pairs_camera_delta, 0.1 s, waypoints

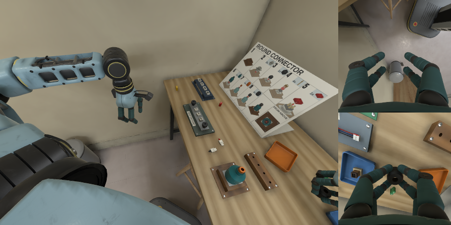R 497 256 414, 0 64 77, -58 -62 52, 9, tips 19 -11 130, 19 14 131, -19 15 131, -19 -13 131. L -144 9 520, 0 64 77, -17 75 -63, 40, tips 18 28 131, 19 -28 131, -19 -28 131, -19 28 131. Base. Camera 1355, 0 -64 -77

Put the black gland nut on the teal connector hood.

R: position x=-87 y=-42 z=-22 rotation rx=-0.4 ry=-34.6 rz=-41.4 grip=-9 thumb thumb_x=-1 thumb_y=+10 thumb_z=-4 index index_x=+0 index_y=-15 index_z=-6 middle middle_x=+0 middle_y=-16 middle_z=-7 ring ring_x=+0 ring_y=+15 ring_z=-7 | L: position x=+0 y=+0 z=+0 rotation rx=-0.2 ry=+0.8 rz=+0.2 grip=-1 thumb thumb_x=+0 thumb_y=+0 thumb_z=+0 index index_x=+0 index_y=+0 index_z=+0 ring ring_x=+0 ring_y=+0 ring_z=+0 | base forward=+0 left=+0 turn_left=+0.0
